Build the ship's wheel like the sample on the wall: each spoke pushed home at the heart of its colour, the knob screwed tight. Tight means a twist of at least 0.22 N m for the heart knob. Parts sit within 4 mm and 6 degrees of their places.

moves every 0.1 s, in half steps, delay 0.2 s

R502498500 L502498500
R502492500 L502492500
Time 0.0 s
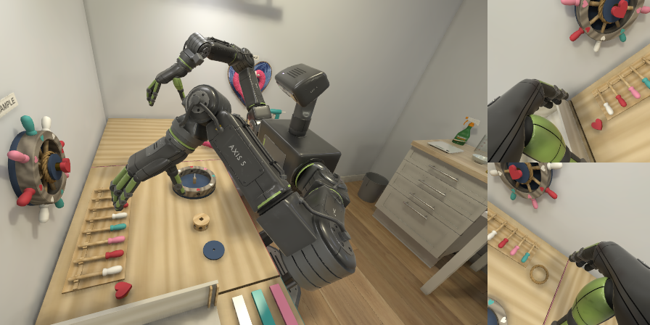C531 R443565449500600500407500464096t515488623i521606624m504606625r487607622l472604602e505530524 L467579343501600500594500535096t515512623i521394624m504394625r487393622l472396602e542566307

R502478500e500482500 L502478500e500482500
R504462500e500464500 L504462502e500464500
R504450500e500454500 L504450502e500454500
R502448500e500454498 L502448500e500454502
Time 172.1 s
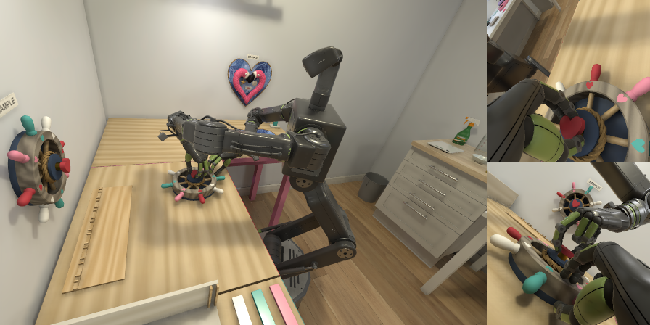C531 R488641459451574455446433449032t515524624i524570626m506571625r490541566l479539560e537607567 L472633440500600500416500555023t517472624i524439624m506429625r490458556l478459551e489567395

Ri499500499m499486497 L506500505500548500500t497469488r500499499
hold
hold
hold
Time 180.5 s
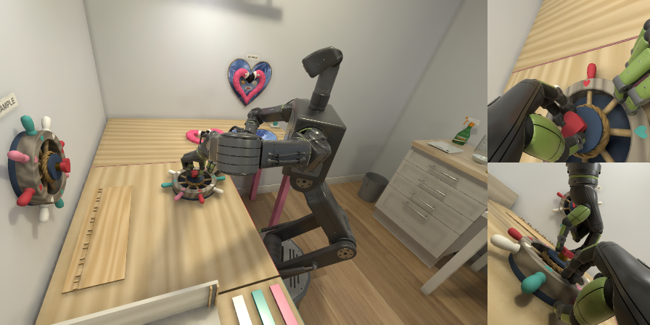C531 R488640459451574455446433449032t515524624i523571625m507570625r490541566l479539560e537607567 L472633439500600500581500441021t521470624i524427626m505441624r490458556l478459551e509555356

L502498500500562500500t492472488
L500498500500558500500
L500498502500544500500e498508500
Rm499485497 L502498502500524500500t491473488m501507497
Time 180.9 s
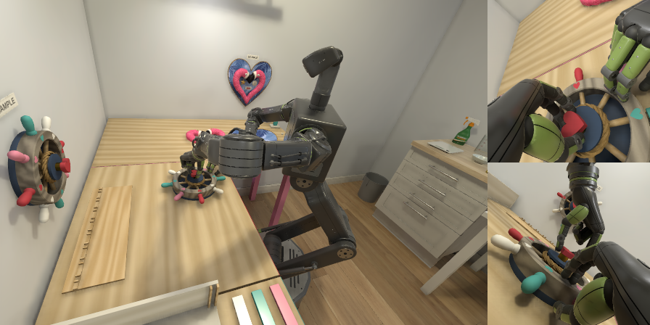C531 R488640459451574455446433449032t515524624i523571625m507570625r490541566l479539560e537607567 L472633439500600499558500419021t519470624i524426626m505441624r490457556l478459551e510555354

hold
hold
Lt495478492i498520495m501505498
Rm499486497 L504498500t497491498i499508499m501502500
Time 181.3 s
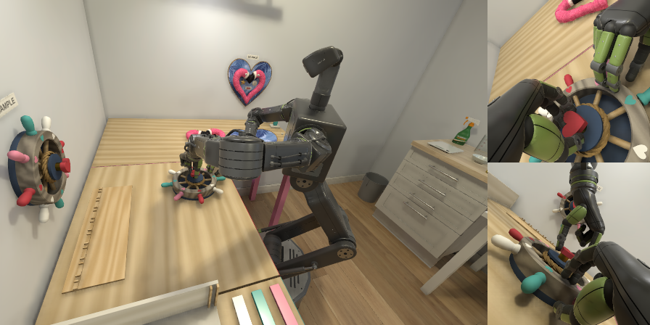C531 R488640459451574455446433449032t515524624i523571625m506570625r490541566l479539560e537607567 L471633439499600500541500409021t519470624i524426626m505442623r490457556l478459551e510556354

Lt500501500i500499500m500499500
Lt500503500i500497500m500497500
Lt500505500i500496500m500495500
Lt498517500i500487499m500482500r500501504l501502502
Rm500487497 Lt497515501i499486499m501477501l501502505
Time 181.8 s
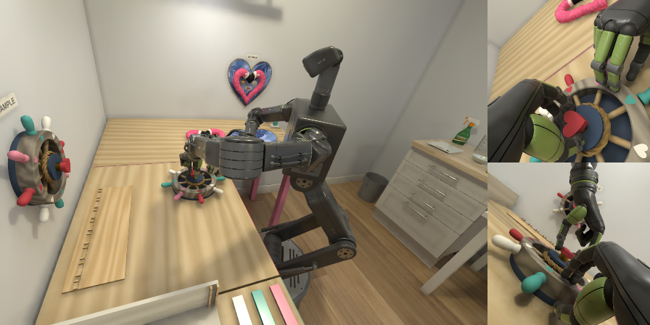C531 R489640459451574455446433449032t515524624i523571625m506570625r490541566l479539560e537607567 L471633439499600500541500409025t519472624i524423626m504440624r490457556l478459551e510556354

Li500493499m502473500r500503504l501502505
Rm500487498 Lt498504500i500503500m503482499r500501505
Li500508500m501498500r500501505
R500522504 L500498500i500507500m500506501l500500502
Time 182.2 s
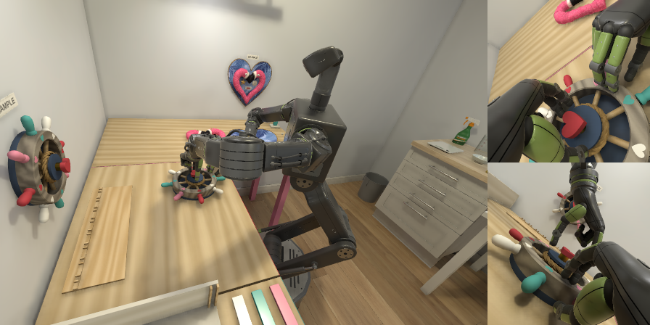C531 R489640459451574455446433449032t515524624i523571625m507570625r490541566l479539560e537607567 L472633439499600500540500409059t516487625i524411625m506415624r490459561l479461555e510556354

R505512509 L500486500e502506496
R513500513m499486497 L500472500m500504501r500500501l500500502e507508491
R516478520 L501456494r500500501l500500502e513498487
R518454524m499488495 L505440488e520490484
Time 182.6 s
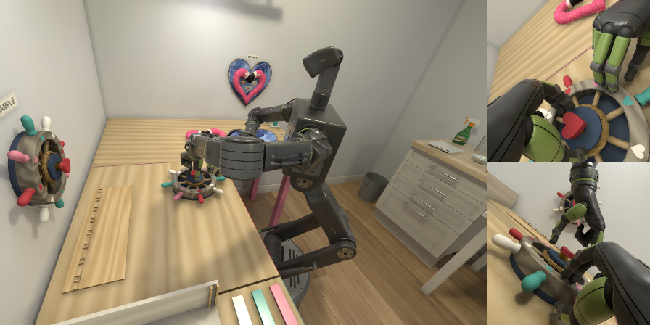C531 R489640460451575455445434448032t515524624i523571625m507571627r490541566l479539560e538606569 L472631439500600500540500409055t516488624i524419625m506418625r490460565l479461558e511557352

R509430529m499500499 L513434471
R499420534m500510502e503426532 L519438448
R491424547m501512503 L524448426
R488432557m501509502 L527460412
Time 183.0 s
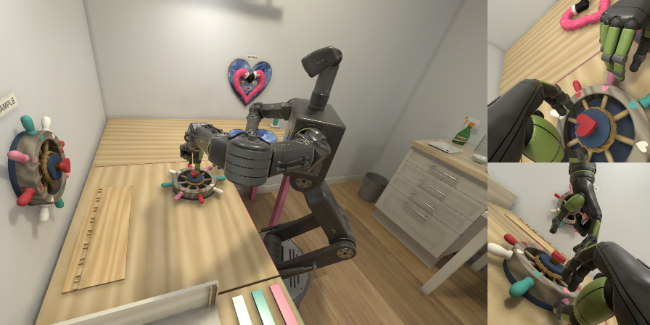C531 R491631464452576456444435448026t515524624i523571625m506558622r490541566l479539560e539598573 L472620436500600500540500409054t515488624i524419625m506418625r490460566l478461559e516556348

R491452545 L525468418
R495476526 L521476436
R499492510 L512486465
L503496488498500498500
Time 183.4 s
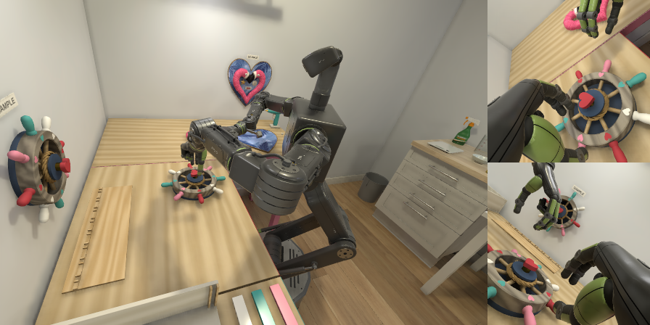C531 R489617475453576456444435448032t515524624i523571625m506570625r490541566l479539560e545584582 L477611419499600500540500409054t515488624i524419625m506418625r490460566l478461559e531560336

hold
hold
hold
hold
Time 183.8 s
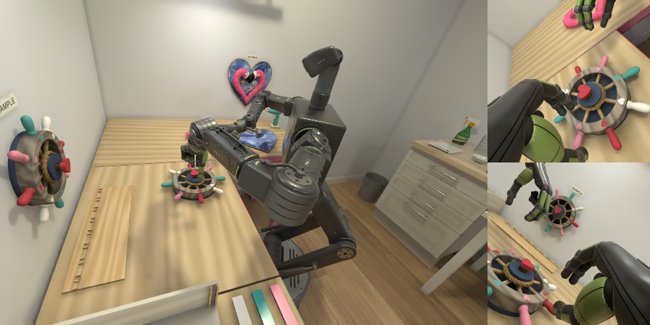C531 R489617476453576456444436448032t515524624i523571625m506570625r490541566l479539560e546583582 L479609414500600500540500408054t515488624i524419625m506418625r490460566l478461559e535562334

R504498500
hold
R504498502
hold
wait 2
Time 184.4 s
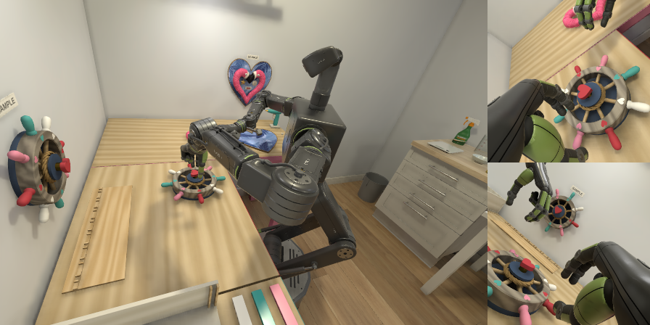C531 R489617476453576456444436448032t515524624i523571625m506570625r490541566l479539560e546583582 L479609414500600499540499408054t515488624i524419625m506418625r490460566l478461559e535562334

hold
hold
hold
hold
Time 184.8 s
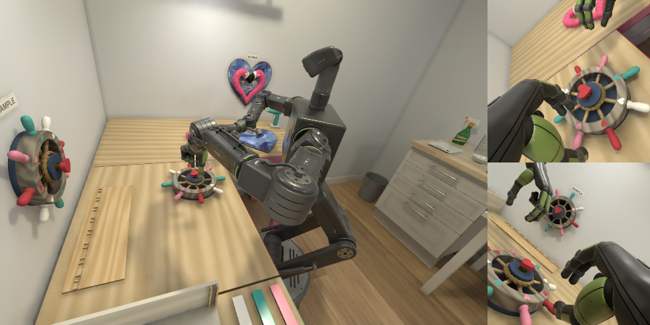C531 R489617476453576456444436448032t515524624i523571625m506570625r490541566l479539560e546583582 L479609414500600499540499408054t515488624i524419625m506418625r490460566l478461559e535562334

hold
hold
hold
hold
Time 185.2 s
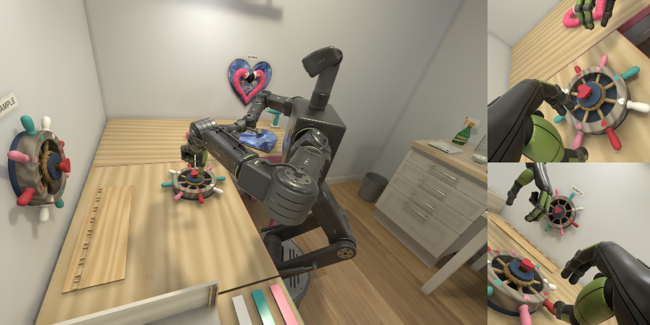C531 R489617476453576456444436448032t515524624i523571625m506570625r490541566l479539560e546583582 L479609414500600499540499408054t515488624i524419625m506418625r490460566l478461559e535562334

done
